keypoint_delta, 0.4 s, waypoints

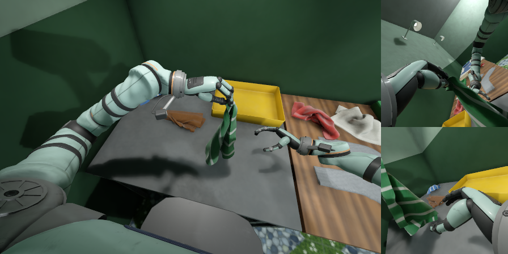R 254 455 259, -94 31 -13, -14 -1 99, 60, tips 13 3 104, 18 76 106, 4 75 105. L 85 261 259, 70 71 -6, -71 71 5, 0, tips 11 -44 103, 19 -49 105, 4 -44 103. Base. Head 14 49. Camera 1382, -2 81 58, 100 3 0

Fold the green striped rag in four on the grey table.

R459489488505503505502503466t500509500i500489500m500490500 L500500500t506472483i497520491m500507497 B500500500 E499500
